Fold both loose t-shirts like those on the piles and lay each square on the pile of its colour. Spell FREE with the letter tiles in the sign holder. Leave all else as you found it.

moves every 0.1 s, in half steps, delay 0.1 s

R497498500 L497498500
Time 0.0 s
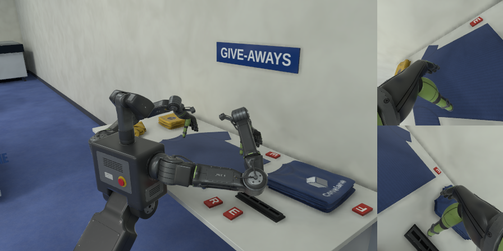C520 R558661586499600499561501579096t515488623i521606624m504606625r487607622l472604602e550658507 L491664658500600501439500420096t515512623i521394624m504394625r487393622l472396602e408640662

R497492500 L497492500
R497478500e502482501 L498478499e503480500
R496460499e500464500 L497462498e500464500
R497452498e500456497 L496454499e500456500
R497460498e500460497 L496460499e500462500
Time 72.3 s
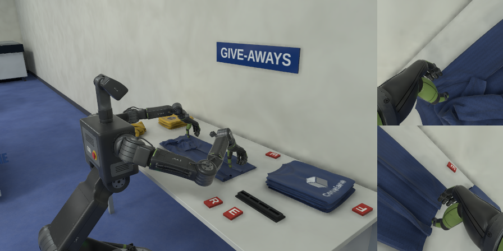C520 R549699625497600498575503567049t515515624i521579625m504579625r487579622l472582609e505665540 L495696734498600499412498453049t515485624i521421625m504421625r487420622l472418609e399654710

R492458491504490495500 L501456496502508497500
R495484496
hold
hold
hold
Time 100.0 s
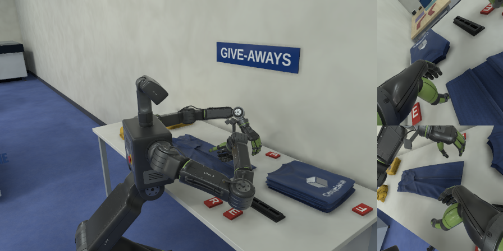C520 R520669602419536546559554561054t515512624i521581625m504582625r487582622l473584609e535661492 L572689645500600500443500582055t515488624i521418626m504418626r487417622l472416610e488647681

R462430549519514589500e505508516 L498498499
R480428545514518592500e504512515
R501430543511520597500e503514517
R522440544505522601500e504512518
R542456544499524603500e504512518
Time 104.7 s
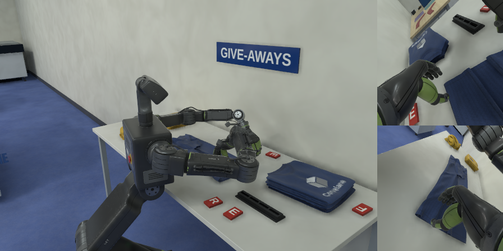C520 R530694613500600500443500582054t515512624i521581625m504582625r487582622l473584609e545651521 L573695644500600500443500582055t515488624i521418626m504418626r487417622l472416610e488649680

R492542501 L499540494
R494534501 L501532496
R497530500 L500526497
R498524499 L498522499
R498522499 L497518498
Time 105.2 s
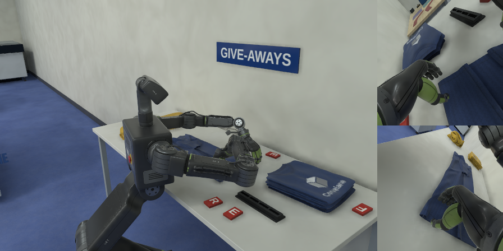C520 R528705614500600500443500582054t515512624i521581625m504582625r487582622l473584609e544657521 L573705643500600500443500582055t515488624i521418626m504418626r487417622l472416610e489654679

R498520499 L497516498
R498518499 L498514499
R498514499 L498512499
R500510500 L498508499
R500506500 L498506499
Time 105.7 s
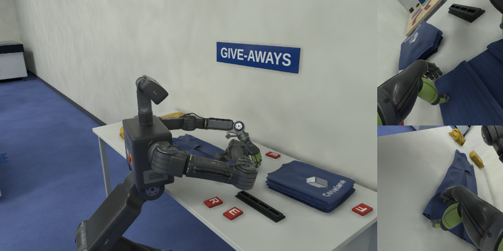C520 R528711614500600500443500582054t515512624i521581625m504582625r487582622l473584609e543660521 L573710643500600500443500582055t515488624i521418626m504418626r487417622l472416610e489657678

hold
Ri500501500
hold
hold
R498502499 L497502500
R498506499i500501501 Lt500499500
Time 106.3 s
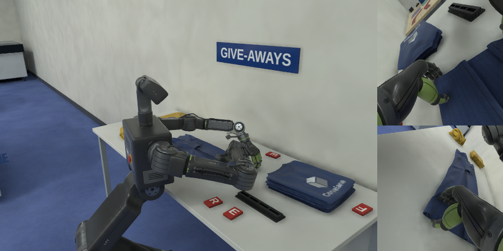C520 R528712614500600500443500582055t515512624i521582625m504582625r487582622l473584609e543660521 L573711643500600500443500582056t515489624i521418626m504418626r487417622l472416610e489657678

hold
Lt501499500
hold
Rm501501500
Rt500501500i500500499r500496500l500496500 Lt500498501m500501500r500505500l500504500
Rt500509500i500496500m500498500r500494500l500494500 L497502500t501493500i500503500m500502500r500507500l500506500
R497504500t501519498i500491499m500495500 L496502502t500495500i500504500m500504500r500504500l500502500
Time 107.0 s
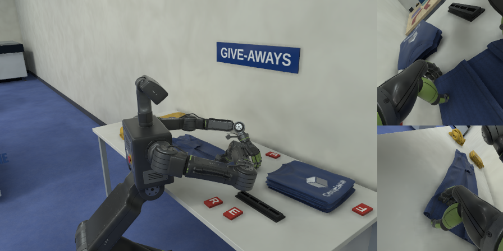C520 R528712614500600501443499582054t515512624i521581625m504582625r487580622l473581609e543661521 L573711643500600500443500582055t515488625i521419626m504419626r487420622l472419610e489657678

Rt502531493i499483498m500491499r500497500l500497500 Lt501487498i500507499m500504499r500503500l500503500
R497504500t503534488i499478495m500487497r500495500l500495500 L496504502t500496500i500504500m500504500
R497504500t502520493i500484497m500489498r500492500l500493500 L496502502t501486498i500507499m500505499r500505500l501506500
Rt500505499i500492499r500492500l500493500 L496502502t502472493i500515497m500509498r500505500l501505500
R497500500t499495503i500498500m500499501r500497500l500497500 L496502502t504461485i499521494m501512496r500505500l500505500
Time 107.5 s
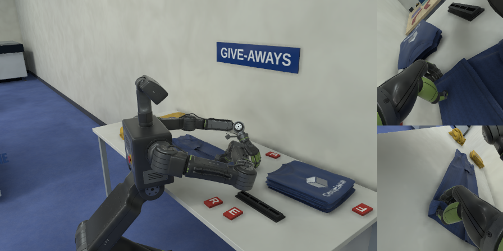C520 R528713615500600500443500582004t518547617i521563623m504567623r487570622l473572609e543661522 L573711644500600500443499582034t515476623i521428625m504426625r487427622l473425610e489657678

Rt498485506i500503501m500502502r500501500l500501500 L496500502t503472489i499516496m501511498r500506500l500506500
R496502499t498479506i500507502m500504502r500503500 L496498502t501489497m500508500r500507500l500507500
R494502501t498484505i500505502m500501502r501500500l500499500 Lt500498501i500507500m500504501r500506500l500506500
Rt499492502i500505502m500501502r500499500l500499500 L494498501t500501501i500506499m500504500r500506500l500506499
R496504502t500500501i501501501m500498501r500496500l500497500 Lt500502501i500505499r500505500
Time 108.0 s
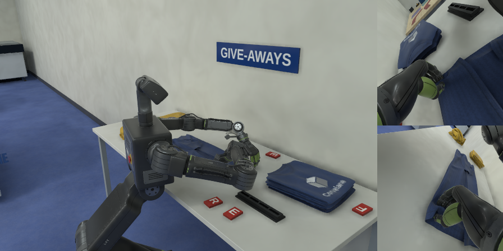C520 R528712615500600500443500582025t515526624i521565625m504567625r488570622l473571609e543661522 L572711644500600500443500582005t517457619i520438624m504436624r487436622l472435610e488657679

R496504502t501510498i500498500r500494500l500494500 L495500504t499504502i500503500m500501500r500502500l500501500
R495504504t502520494i500493498m500497499r500494500l500494500 Lt498512504i501495501m500498501r500498500l500498500
Rt503528489i500488496m500494498l500495500 L496500505t499505503i501498501m500499501r500501500l500501500
Rt503527488i500486495m500494498r500498500 Lt500495499i500503499m500502499
R497502500t503525487i499484494m500493498r500498500 L495500504t502483494i499510497m500506498
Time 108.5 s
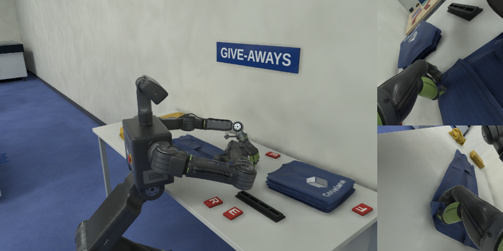C520 R527712616500600500443500582002t517544619i521560623m504562623r488562622l472564609e543661523 L572711645500600500443500582012t516463623i521436625m504436625r487439622l472437609e487657680

R496502502t504526485i499483493m500492497r500498500l500499500 Lt503473487i499516494m500509497r500502500l500502500
Rt504528483i499480492m500491497r500497500l500498500 L496500502t505468482i499519492m500511496
R494502501t504528483i499479492m500491497l500497500 Lt505468481i500520492m500511496
R494502501t504529482i498478491r500498500 L498500503t505467480i500521491m500511496r500502500l500502500
R494502501t504530481i498477490m501490496r500498500l500497500 L496500502i499522491m501512496
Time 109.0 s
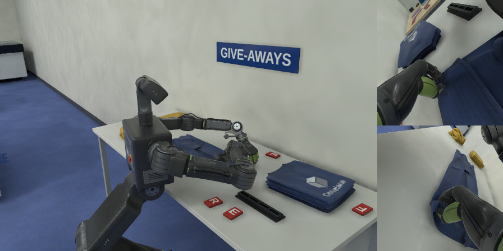C520 R527712616500600500443500582000t517545620i521560624m504560624r488559622l472561609e543661523 L571711646500600500443500582003t516457621i522439624m504440624r487441622l472440609e487657680

R496504502t505531481m501490496r500498500 L496500502t505466479i497523490m501512495r500503500l500502500
Rr500498500 L496500502m501512495l500502500
Ri503476490 L496500502m500513494
Rm500490496l500499500 Lt503465478i492521491r501502499l500502500
Ri503475490r500499500 Lm501514494
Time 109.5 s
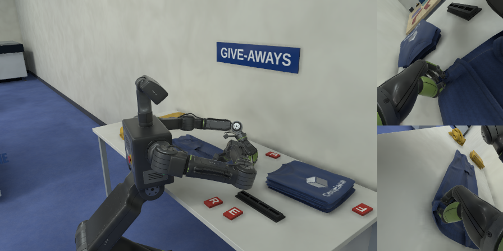C520 R526712617500600500443500582000t515546620i516561624m504559624r488557622l472558609e543661524 L571711646500600500443500582000t519456621i529442624m503441625r487444622l472443609e486657681

Rt506531480m501490496 Lr500502500
Rt506532480m501489496r500498500 Lt503465478i490521491l501501500
Ri500475489l500499500
Ri500474489 L498500499m501513494r500501500l500501500
Rt505533479 Lt502464477m501514494r500501500l500501500
R497504498m501488495r500499499l500499500
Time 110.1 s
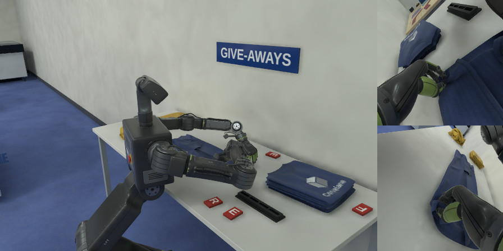C520 R527712617500600500443500582000t517546621i521560625m504559625r487555622l472557609e543661524 L571711646500600500443500582000t520457622i531443625m504442625r487446622l473445609e486657681

Li489521491
R498504499r500499500 L498500499t502463477r500501500
R498498499i501473488 L497494500i491523490l500501500
R497490500 L499486502i494525488m500514494
R496484502t505534478r500499499 L499480502i496527488r500501500l500501500
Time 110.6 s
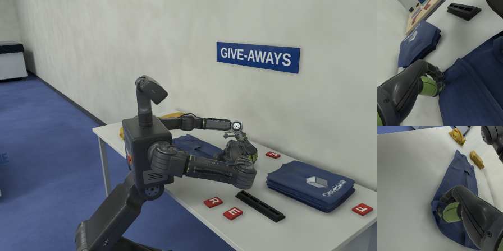C520 R526712617500600500443500582000t516545621i519560625m504558625r487555622l472556609e543661524 L570711646500600500443500582000t517455622i524440626m505443625r487448622l473446609e486657681

R494478501r500498499l501499500 L497476500i498528487e499484504
R494476501 L494476501t506464477m501514493l500501500e498482506
R496474502r500499500 L495474504
R495474504 L495472504
R494472505 L495472504
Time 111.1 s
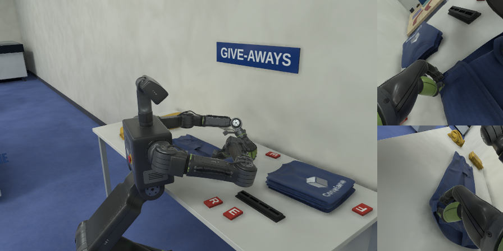C520 R526707618500600500443500582000t517545621i521560626m504558625r487554622l473555609e543658525 L570706647500600500443500582000t516455622i521439626m505443625r487449622l472447609e485654683

R491470508m501488494 L492472507t505464476
R490468510e503480512 L490468510
R489466512e504478515 L489464512
R488464513e503480517 L489464512
R488464513e502482521 L488464513
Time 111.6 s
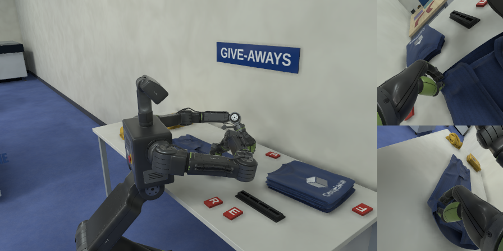C520 R524699620500600500443500582000t517545621i521560626m505559625r487554622l473555609e544654527 L568698650500600500443500582000t516455622i522439626m505443625r487449622l472447609e484650685

R488464513 L489464515
R492478507 L491478508
hold
hold
hold
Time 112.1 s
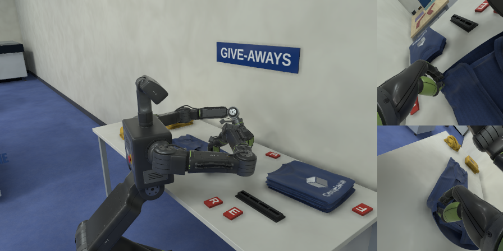C520 R522693623500600500443500582000t517545621i521560626m505559625r487554622l473555609e545650531 L566691653500600500443500582000t516455622i522439626m505443625r487449622l472447609e482647687

hold
hold
L498498496
L499498494
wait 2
L498496499
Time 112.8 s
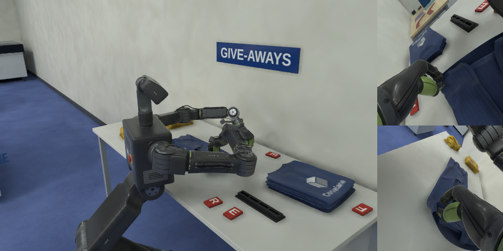C520 R522693623500600500443500582000t517545621i521560626m505559625r487554622l473555609e545650531 L566692652500600500443500582000t516455622i522439626m505443625r487449622l472447609e482647687

hold
R492486504 L494484505
R486466512 L485466517
R482454521 L478456526
R481454523 L477456528
R479458525 L479458529
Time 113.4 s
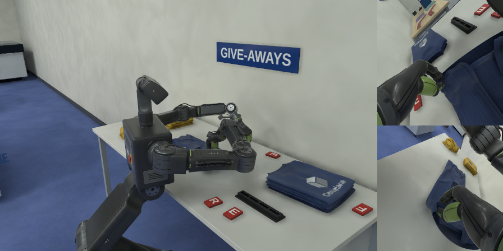C520 R520686627500600500443500582000t517545621i521560626m505559625r487554622l473555609e545647534 L563685657500600500443500582000t516455622i522439626m505443625r487449622l472447609e480645690

R479460525 L480458527
R479462525 L478462526
R478464526 L478464526e482482514
R477468528 L477468528e482482511
R477470528 L476470529
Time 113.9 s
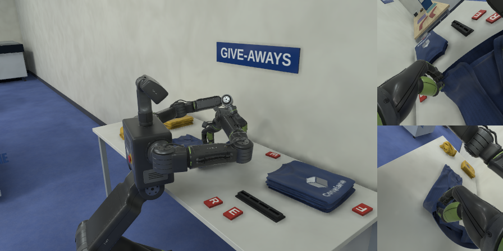C520 R514676634500600500443501582000t517545621i521560626m505559625r487554622l473555609e543641542 L558675665500600500442500582000t516455622i522439626m505443625r487449622l472447609e474641694

R475472527 L476472529
R476472529502500501500e488476536 L479472529
R482482521 L485482521
R491492508 L491490508
hold
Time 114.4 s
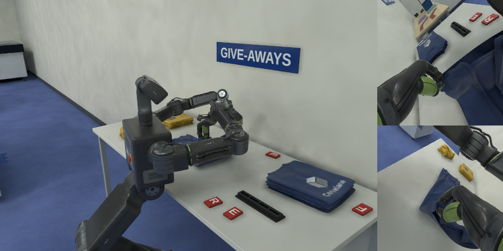C520 R509671642500600500443500582000t517545621i521560626m505559625r487554622l473555609e541636551 L553670672500600500443500582000t516455622i522439626m505443625r487449622l472447609e470639697

hold
hold
hold
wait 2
B499505500
B496514500
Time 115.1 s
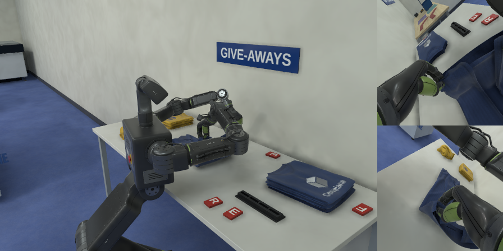C520 R509671642500600500443500582000t517545621i521560626m505559625r487554622l473555609e541636551 L553669672500600500443500582000t516455622i522439626m505443625r487449622l472447609e470638697

B493524499
B491532499
B489540499
R496498502 B487546500
B486551499
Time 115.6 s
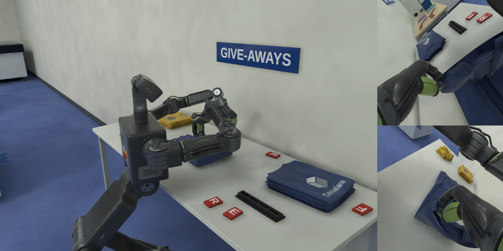C520 R501671653500600500443500582000t517545621i521560626m505559625r487554622l473555609e533636563 L545669683500600500443500582000t516455622i522439626m505443625r487449622l472447609e461638708

B485555499
B484559499
B483560499
B484559499
B484557499
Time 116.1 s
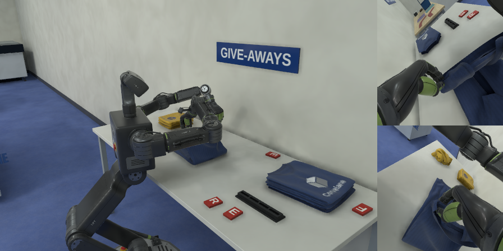C520 R483671679500600500443500582000t517545621i521560626m505559625r487554622l473555609e515636588 L527669709500600500443500582000t516455622i522439626m505443625r487449622l472447609e444638734

B485554499
B486550499
B488544499
B490537499
B493528500
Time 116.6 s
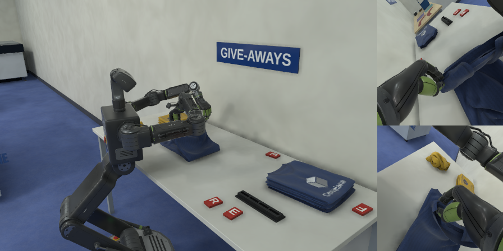C520 R467671702500600500444500583000t517545621i521560626m505559625r487554622l473555609e498636611 L510669732500600500443500582000t516455622i522439626m505443625r487449622l472447609e428638757

B495519500
B497510500
hold
hold
hold
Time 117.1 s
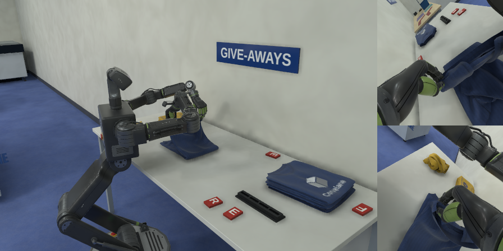C520 R462671710500600500444500583000t517545621i521560626m505559625r487554622l473555609e493636618 L505669740500600500443500582000t516455622i522439626m505443625r487449622l472447609e423638765

hold
hold
hold
L499496494
hold
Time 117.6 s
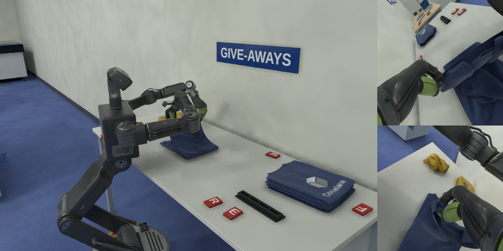C520 R461671710500600500444500583000t517545621i521560626m505559625r487554622l473555609e492636619 L505669740500600500443500582000t516455622i522439626m505443625r487449622l472447609e423638765

hold
hold
L498498499
L497498500
R492506507498500499500 L491506508502500501500
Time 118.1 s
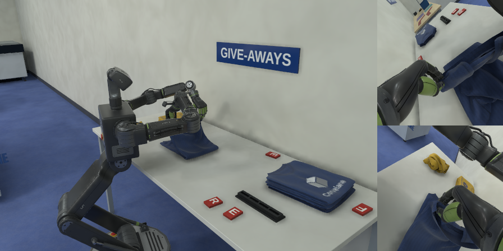C520 R461671710500600500444500583000t517545621i521560626m505559625r487554622l473555609e492636619 L506669740500600500443500582000t516455622i522439626m505443625r487449622l472447609e423638765

R486516519 L483516520503500502500
R480522527497500498500 L478522526504500501500
R480522527497498498500 L478522526504498501500
R479524525497498498500e487494528 L479522525505498504500
R481524523e486484529 L482524521505500504500
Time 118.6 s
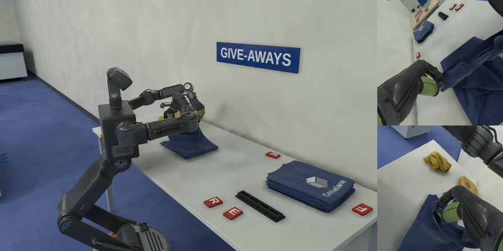C520 R458676716501600497443503582000t517545621i521560626m505559625r487554622l473555609e490637625 L501675746498600503443497582000t516455622i522439626m505443625r487449622l472447609e419640767

R483524523498500496500e485492531 L482526521503500502500
R483526523e485504531 L482526521503500502500
R481528523498500499500 L482526524504500501500
R482528521498500499500 L482528521506500502500
R483530520 L483528520505498504500
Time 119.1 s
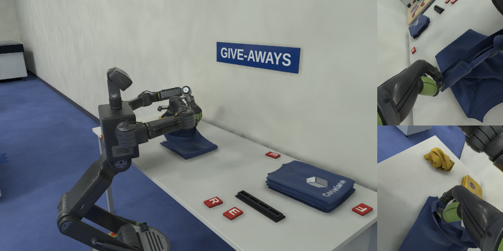C520 R453684723503600495443506582000t517545621i521560626m505559625r487554622l473555609e486636633 L496682753496600506443493582000t516455622i522439626m505443625r487449622l472447609e414643770

R483532520498500499500 L484530518505500504500
R483532520498500499500 L484532518503500502500
R483532520500500497500 L484532518503500502500
R483534520500500497500 L483534520505500504500
R484532518498500499500 L485532517e490506503
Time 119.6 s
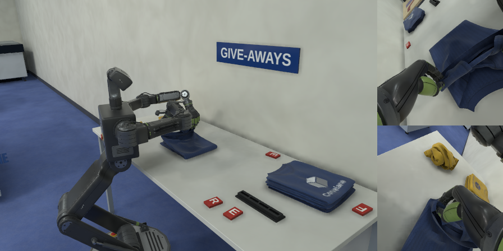C520 R449693729505600493443508582000t517545621i521560626m505559625r487554622l473555609e482641640 L492692759493599510443488582000t516455622i522439626m505443625r487449622l472447609e411646771

R490522510 L490522510e493500502
L498506503503500500500e497498500
hold
hold
hold
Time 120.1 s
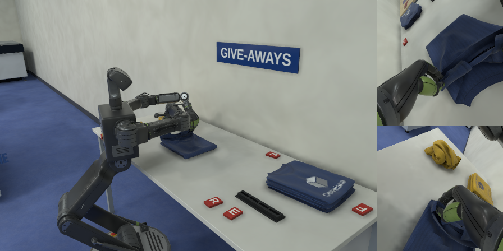C520 R447697731505600493443509582000t517545621i521560626m505559625r487554622l473555609e480643643 L491696761492599512443486581000t516455622i522439626m505443625r487449622l472447609e410647771

hold
R495506506502500501500 L492506504
R491514513503500502500 L487514511502500501500
R489518515506500502500 L485518514
R491516513506500502500 L487518515502500501500
R492514511505500504500 L488516513
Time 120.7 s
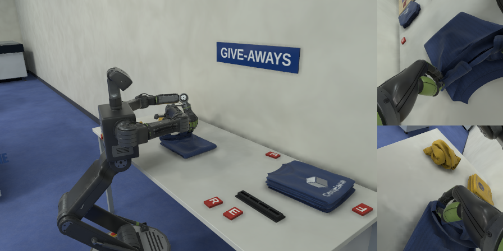C520 R446700734504600495443506582000t517545621i521560626m505559625r487554622l473555609e478646644 L489699763492599512444485581000t516455622i522439626m505443625r487449622l472447609e408648772

R492512511505500504500 L487512511503500502500
R494508508505500504500 L490508507
R495504506505500504500t504532481i499474489 L492504507t505465477m500514493
R496500505506500502500t502526486i499478491m499491496 L494500505t503473485i498523491m500511495r500499500l500498500
R496498502t502522489i500481492m499492496 L495498504t500494497i499511496m500503498r500494500l500494500
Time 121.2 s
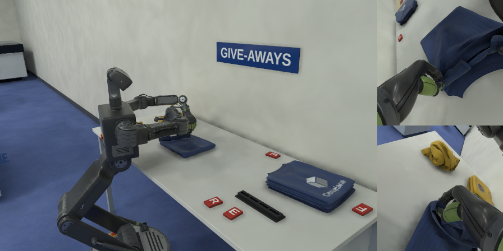C520 R444703737500600499443501582000t517545621i520560626m505559625r487554622l473555609e477650646 L486702767490599514444483581000t516455622i521439626m505443626r487449622l472447609e406649772

R497498500503500502500t501515493i500485494m500494497r500501500l500502500 L496498502503500500500t499509502i501503499m500498500r500492500l500493500
R497498500t499499500i498494498m501499499r500506500l499506500 L496496502t499513502i502500499m500495500r500491500l500493500
R497498500503502502500t498488502i499501499m500503500r500508500l499509500 L496496502t499513502i501498499m499495500l500494500
R497496500503500502500t498485503i499503500m500504500r500508500l500507500 L496496502t500510501i501495500m499494500r500495500l500494500
R497496500503500502500t498485502i500506500m500506500r500506500l500506500 Lt500504500i500496500l500495500
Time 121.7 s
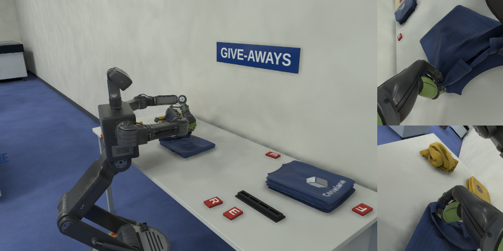C520 R444703738498600502443497582004t516541622i521559625m504560625r487559622l472561609e477651645 L485702768490598515444483581014t515467624i521439625m504439625r487439622l472438609e406649773

Ri500506500m500505500r500506500l500506500 L497496500t500503500i500495500m500496500r500495500l500495500
R500498500504500501500t500496500 L496496502
R500498500t500497500i500504500m500504500r500505500l500505500 Lt500504500i500496500m501496500r500495500l500495500
R498496499503500502500i500503500 L496498499t500503500
R497496498503500502500t500496500i500505500m500505500r500505500l500505500 L496498499t500504500i500496500m500495500r500495500l500495500
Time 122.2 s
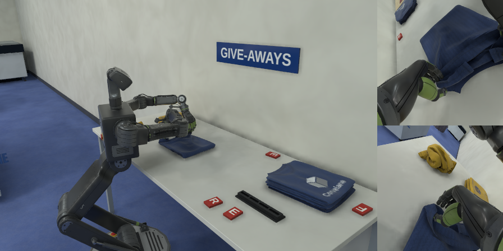C520 R444703739497600505443494582026t515526624i521567625m504567625r487568622l472570609e477652645 L484702769490598515444483581026t515474625i521433625m504433625r487432622l472430609e405649773

R498496499503500502500 L497496500t500503500
R498496499503500502500t500495500i500505500m500505500r500504500l500505500 Lt500505500i500495500m500495500r500496500l500496500
Ri500503500 Lm500497500r500497500l500497500
R500496497502500501500
R500496497502500501500 L497496498
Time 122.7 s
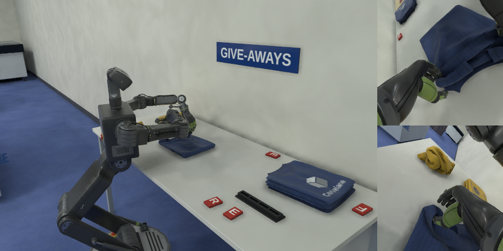C520 R443703740495600507443491582039t514520624i521574625m504574625r487574622l472577609e478653644 L484702769490598515444483581039t515480624i521426625m504426625r487426622l472424609e405649773

hold
L498496499
L500496497
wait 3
R498496496 L500496497
hold
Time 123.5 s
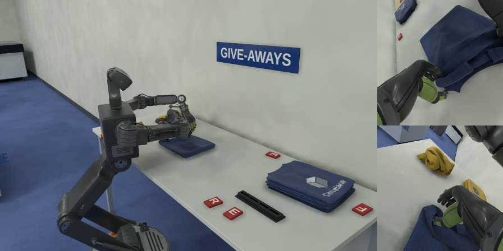C520 R443703740494600508443490582040t514520624i521574625m504575625r487574622l472577609e478654644 L484702769490598515444483581040t515481624i521426625m504426625r487425622l472423609e405649773

hold
R500498497
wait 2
R497488500502500501500t501498500i500502500m500501500r500502500l501502500 L494488501498500499500t500502500i500498500m500498500r500498500l500498500
R496478502t501496500i500503500m500503500r500504500l501503500 L491478506t500503500i500497500m500497500r500497500l500496500
R494472501504500501500i500503500 L491472508498500499500m500497500l500497500
